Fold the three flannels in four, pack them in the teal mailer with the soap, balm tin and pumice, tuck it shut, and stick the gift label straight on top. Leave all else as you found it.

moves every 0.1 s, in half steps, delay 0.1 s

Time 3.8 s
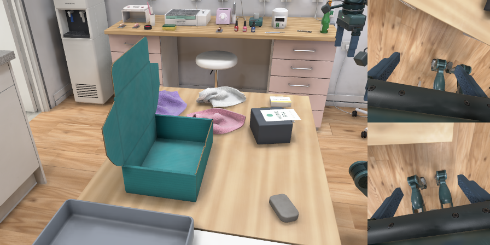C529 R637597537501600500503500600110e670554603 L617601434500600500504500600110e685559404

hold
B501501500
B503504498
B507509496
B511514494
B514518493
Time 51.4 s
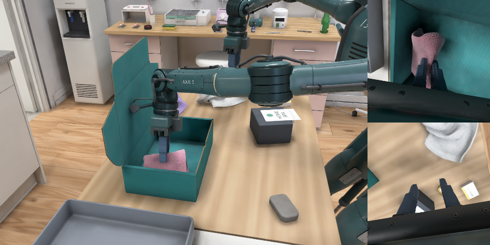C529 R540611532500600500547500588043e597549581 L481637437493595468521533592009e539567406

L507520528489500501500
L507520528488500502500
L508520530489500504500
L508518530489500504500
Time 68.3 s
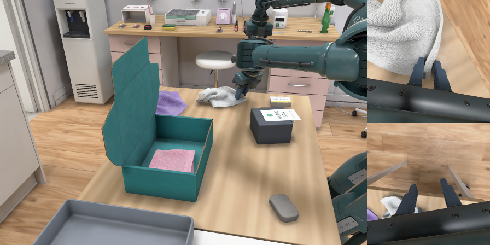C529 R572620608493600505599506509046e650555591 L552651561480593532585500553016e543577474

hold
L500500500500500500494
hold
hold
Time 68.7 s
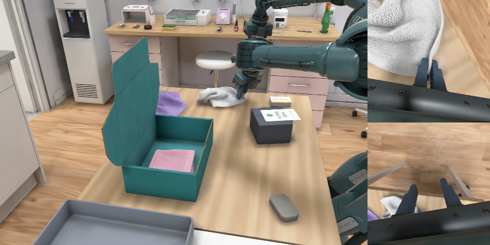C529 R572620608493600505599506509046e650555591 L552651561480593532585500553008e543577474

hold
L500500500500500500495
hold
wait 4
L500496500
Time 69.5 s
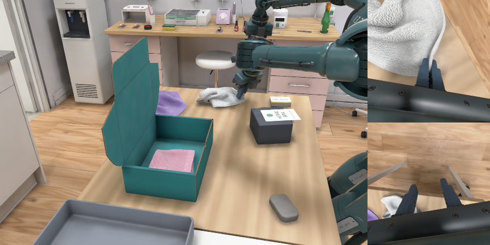C529 R572620608493600505599506509046e650555591 L552651561480593532585500553003e543577474

L499488498
L500476496
L499464494
L499458494
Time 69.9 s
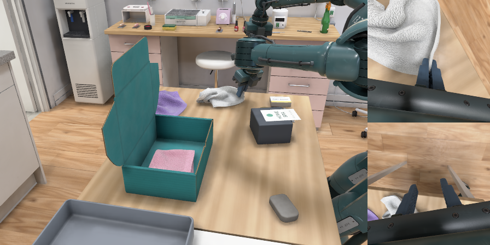C529 R572620608493600505599506509046e650555591 L552647560480593532585500553003e542575474

L498458492
L499468494
hold
L498496501
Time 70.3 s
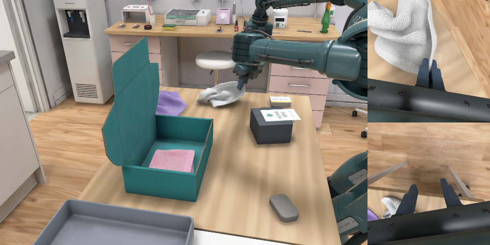C529 R572620608493600505599506509046e650555591 L552640559480593532585500553003e540571472

hold
hold
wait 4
B500500504
B500500516
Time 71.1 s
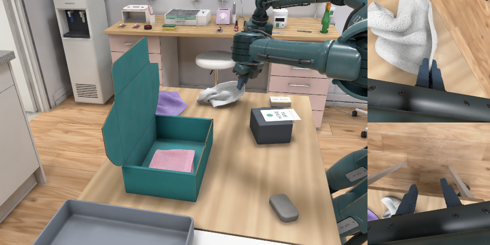C529 R572620608493600505599506509046e650555591 L551639559480593532585500553003e540571472

B500500532
L497500499 B500500548
B500500559
B500500566
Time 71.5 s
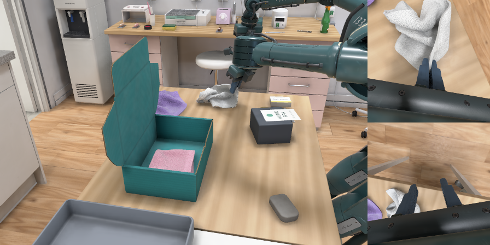C529 R554620597493600504597506522046e632555591 L539639546476593529577500564003e539571458

B501500568
B501500566
B500500559
B500500547
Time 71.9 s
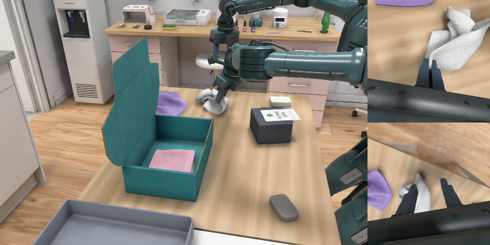C529 R531620580492600502592506539046e612555588 L525639527471593524565500576003e541571443

B500500532
B500500515
hold
hold
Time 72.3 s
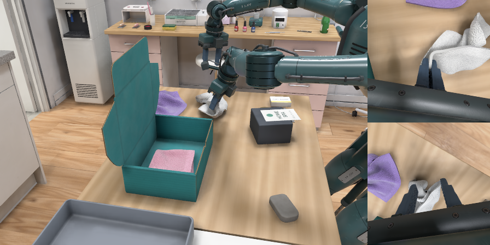C529 R522620571492600502588506546046e599555584 L521639518470593522558500581003e543571433

hold
hold
R503506496500508500500 L500500500496508500500
R507512492498514501497 L500500500493518499500
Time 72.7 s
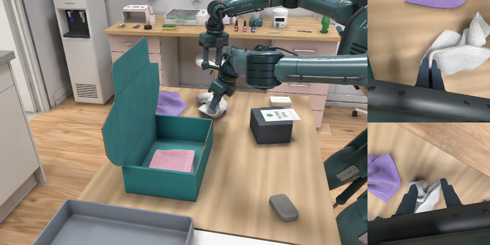C529 R522620571492600502589506546046e600555585 L521639518470593522559500581003e543571433

R509516491498518501500 L503500501490524499500
R509518491498522501500 L502500499488526500500
R509520488497526499500 L502498499487530501500
R511520487497526499497 L500498500487532501500
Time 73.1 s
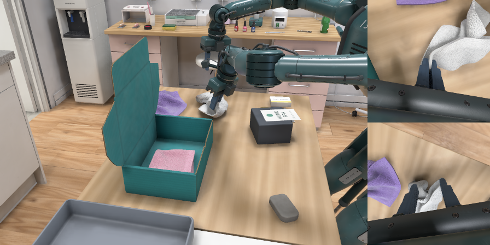C529 R524623569492600502595507532043e601556585 L521639518474594520572506569003e543570434

R512520484498526501500 L503500501484534500500
R513522486498528501500 L502500499484534500500
R513524486496530502500 L500500500484534500500
R511524487496530502497 L500498500486534499500
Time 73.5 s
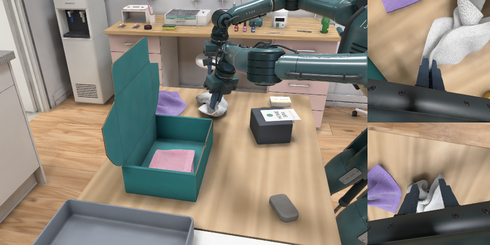C529 R527628566492600502599508511040e601558586 L521639518478596515587512548003e544570436

R511522487497528499500 L502498499487534501500
R510520485497526499500 L501500497487534501500
R510520485498526501500 L499500498487534501500e506492515
R511520487498524501497 L500500500486532499500
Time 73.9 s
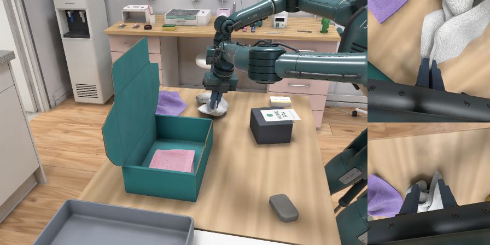C529 R529633563492600502599508490037e602559586 L521639518481598510596516523003e545570439

R509518488498522501500 L499498498487528501500
R509516491498520501500 L502500499488524500500
R507514492498516501500 L499498498491520500500
R505512493498514501500 L500498500493516499500
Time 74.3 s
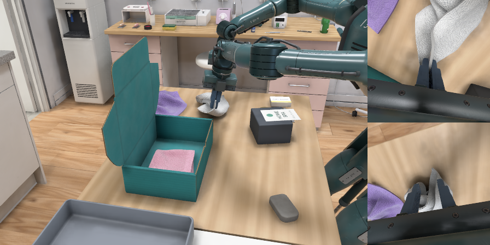C529 R531636560492600502596509474034e602561587 L521639517483598505599517502003e547569442

R503506496 L500500500496510500500
R502502499500502500497
hold
hold
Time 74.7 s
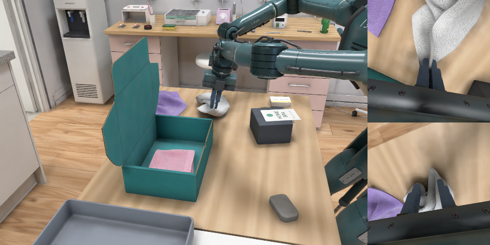C529 R531638560491600502595509470031e602561587 L521639517483599503598517496003e547569444

hold
hold
R504504503488500500500
R508510502478502498500
R511516503472502499503
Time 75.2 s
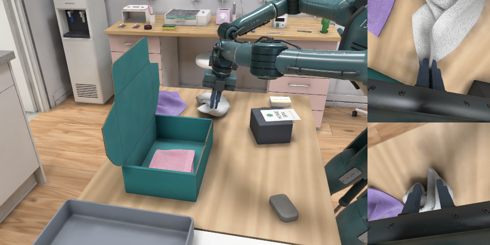C529 R532639560492600495595506469031e604563588 L521639517483599504598517496003e547569444

R510518501471502498500
R509518504474502498500
R508518502477500499500
R507518501481500499500
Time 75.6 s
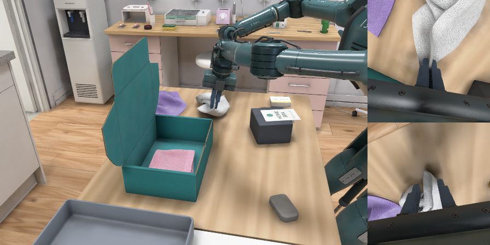C529 R534642560493597478594499467034e607566590 L521639517483599504598517496003e547569444

R504518500488502500500
R502520499493500499500
R500520496497500499500
R499520494
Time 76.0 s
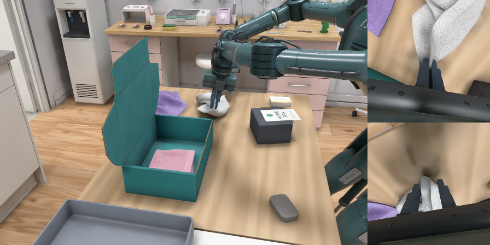C529 R535646560493595469594496467034e608570590 L521639517483599504598517496003e547569444

R499520494
R499516494
R500510496
R499504498e495494498
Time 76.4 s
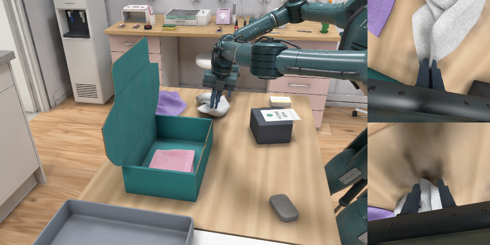C529 R535650559493595470594496467034e607571589 L521639517483599504598517496003e547569444

hold
hold
R502500499500500500491
hold
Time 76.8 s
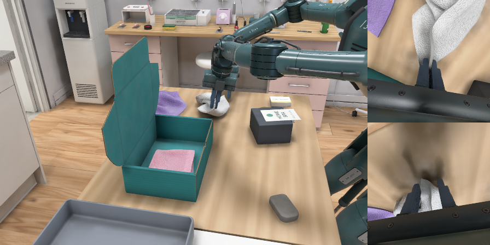C529 R535650559493595470594496467034e607570589 L521639517483599504598517496003e547569443

R500500500
hold
hold
hold
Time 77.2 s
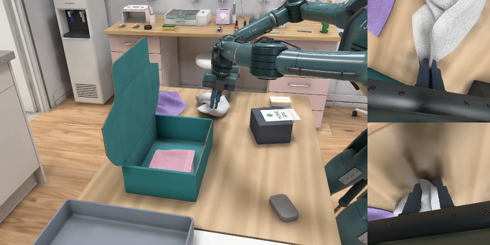C529 R535650559493595470594496467026e607570589 L521639517483599504598517496003e547569443

R500500500500500500492
hold
R500500500500500500492
hold
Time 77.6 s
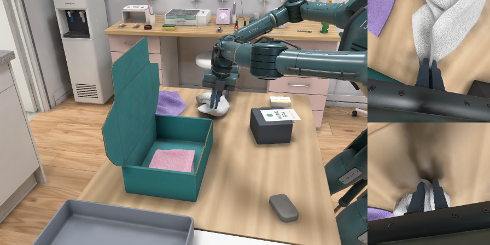C529 R535650559493595470594496467013e607570589 L521639517483599504598517496003e547569443

hold
hold
R500500500500500500495
hold
hold
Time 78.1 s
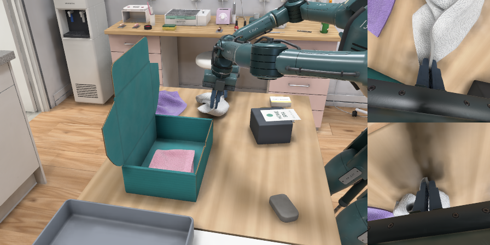C529 R535650559493595470594496467003e607570589 L521639517483599504598517496003e547569443

hold
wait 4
R500476500503496501500 L499482498501506497500
R500450500507494501500 L501464497503510496500
R500434500509492500500 L502452495502512495500
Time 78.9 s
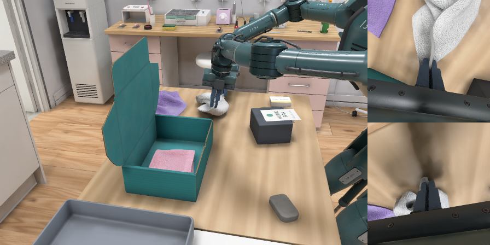C529 R534647559493595471595497468003e607569589 L521636517484599504599516493003e547569443

R502430499509492500500 L503450494502512495500e491472484
R501426497509492500500e501480502 L502448492502512495500e492468482
R501424497511492499500e499466498 L502444492503512494500
R503426496511492499500 L504444491502512492500
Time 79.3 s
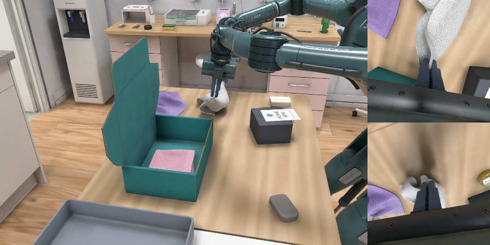C529 R535629559496598479597499474003e609561590 L522624515489599508598512484003e545562438

R501424493511494499500 L504444491502510492500
R502432492511496499500 L503446489502508495500
R502436492509496500500 L505448488502506495500
R502440487508498498500 L505448484502502495500
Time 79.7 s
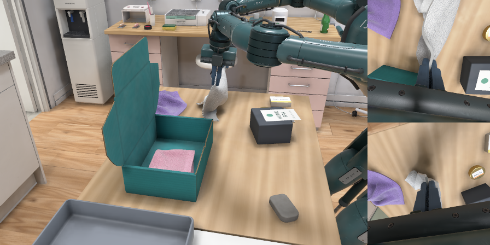C529 R535616557496599485597500478003e608556589 L523613514494599510597508478003e544558435

R502442483510500497500 L505450479502500495500
R502442474510500497500 L505448472502500495500
R502442467510500497500 L505448463502500492500e493470463
R505444459508500498500 L505448456e493472454
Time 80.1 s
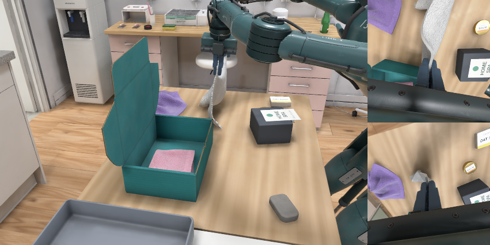C529 R536603553498600492598500478003e606550587 L524602508498599511597505478003e543553430

R503448452508500498500 L507452450502500495500e493478449
R503454448508500498500 L508456448502500495500
R502460446506500499500e474470473 L506462444502500495500
R503470443504500500500e477470474 L505472443
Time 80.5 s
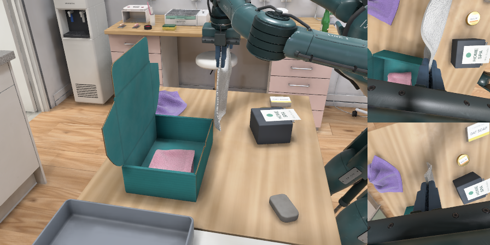C529 R536592543500600498598500478003e601544583 L525592498502599513598501478003e541548419

R503480443 L505480443501502497500
R502488442 L504490441
R500494438 L503496435499500498500
R500498429 L502498428
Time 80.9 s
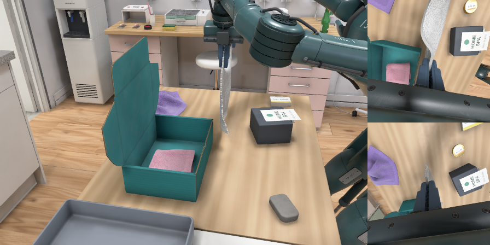C529 R537588530500600500597500478003e596539578 L526588485503599514597500478003e541547407

R499498423 L501498424
R497498420 L501498419e513502424
R498498419 L500498418e518502421
R500498418 L502498417e522504424
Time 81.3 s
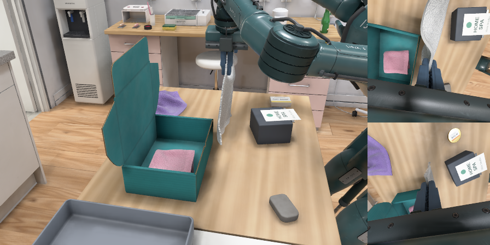C529 R537588514500600500597500478003e589537570 L526588468503599514598500478003e542548391

R501498419500498500500e467482448 L502498417e524508427
R502498421 L504500420e528506430
R506500424 L506500424
R510502428 L509500426
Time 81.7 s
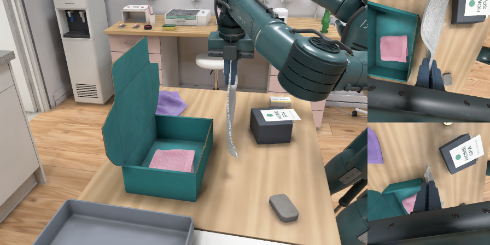C529 R537588496500600500598500478003e582534559 L527588451503599514598500478003e547549375

R513502429 L513500429
R517502427 L519502428
R521504427 L521504427
R525504429 L524506427
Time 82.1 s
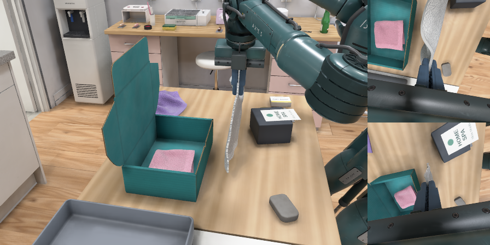C529 R540588481500600500598500478003e577533548 L530588435503599514598500478003e555552362

R526504431 L526506431
R524504436 L527504437
R524506441 L525504443
R523506451e495492462 L523506451
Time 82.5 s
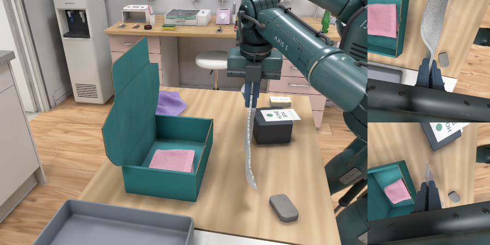C529 R546589467500600500598500478003e573531538 L536589421503599514598500478003e565555350

R520504462e498490467 L519506460
R511502478 L512502477
hold
hold
